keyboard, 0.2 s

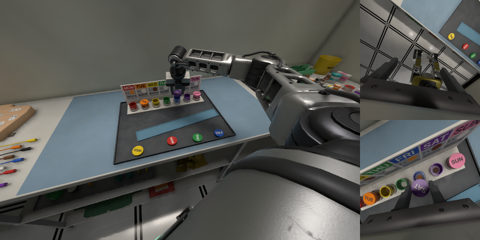R -13 357 556, -3 94 34, 100 0 7, 44. L -282 88 40, 0 100 0, 80 0 60, 110. Base. Head -37 46. Camera 462, 0 72 70, 100 0 0

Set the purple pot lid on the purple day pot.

R> d30 w22 q6 x5
